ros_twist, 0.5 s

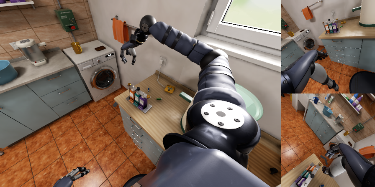R 564 -398 442, 0 0 -100, 95 33 0, 35, tips 15 22 124, 24 72 125, 6 72 125, -10 40 66, -22 39 60. L 306 120 144, -18 -29 -94, -66 74 -10, 96, tips 15 12 123, 21 -106 124, 4 -106 125, -13 -107 122, -28 -104 102. Base. Head -44 47. Camera 112 -56 777, 49 -47 -73, -69 -72 0

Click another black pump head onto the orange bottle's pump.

right_twist: {linear: {x: -0.001, y: 0.000, z: 0.000}, angular: {x: 0.00, y: 0.00, z: 0.00}}
right_gripper: {position: 0.035}
right_thumb: {thumb_x: 0.000, thumb_y: 0.000, thumb_z: 0.000}
right_index: {index_x: 0.000, index_y: 0.000, index_z: 0.000}
right_middle: {middle_x: 0.000, middle_y: 0.000, middle_z: 0.000}
right_ring: {ring_x: 0.000, ring_y: 0.000, ring_z: 0.000}
right_little: {little_x: 0.000, little_y: 0.000, little_z: 0.000}
left_twist: {linear: {x: 0.000, y: 0.000, z: 0.000}, angular: {x: 0.00, y: 0.00, z: 0.00}}
left_gripper: {position: 0.096}
left_thumb: {thumb_x: 0.000, thumb_y: 0.000, thumb_z: 0.000}
left_index: {index_x: 0.000, index_y: 0.000, index_z: 0.000}
left_middle: {middle_x: 0.000, middle_y: 0.000, middle_z: 0.000}
left_ring: {ring_x: 0.000, ring_y: 0.000, ring_z: 0.000}
left_little: {little_x: 0.000, little_y: 0.000, little_z: 0.000}
cmd_vel: {linear: {x: -0.256, y: 0.000}, angular: {z: -0.003}}
head: {pan: 0.00, tilt: 0.00}
